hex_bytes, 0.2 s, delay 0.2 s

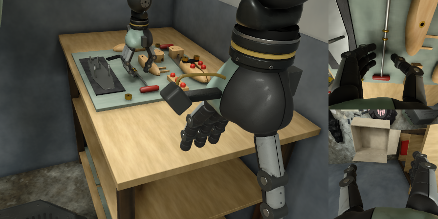R 96 246 259, 0 100 0, -41 0 91, 126, tips 0 -75 145, 23 74 147, 0 74 147, -23 74 147. L -64 419 930, 0 100 1, 92 0 40, 34, tips 0 27 145, 23 -25 147, 0 -25 147, -23 -25 147. Base. Camera 467, 3 53 85, 100 -6 0

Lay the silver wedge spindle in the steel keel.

8008008008008008000008008008008008008008008008008008008008097F9822800800800D7F8007DF800800823800800823800800823800800800800
